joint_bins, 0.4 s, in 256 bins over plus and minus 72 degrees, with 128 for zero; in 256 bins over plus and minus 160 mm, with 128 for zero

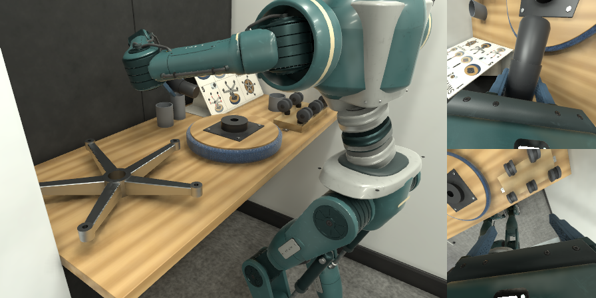R joints -5 119 29 130 -54 88 -132, 296 -284 344, 0 0 -100, 0 -100 0, 110. L joints 75 38 -73 70 -73 69 -145, 589 142 180, 9 -61 -79, -15 77 -62, 49. Torso joints 401. Base. Camera -375 756 507, 68 -58 -45, -65 -76 1

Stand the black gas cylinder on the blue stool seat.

128 128 128 128 128 128 128 255 125 123 133 123 156 152 151 88 128 128 128 128
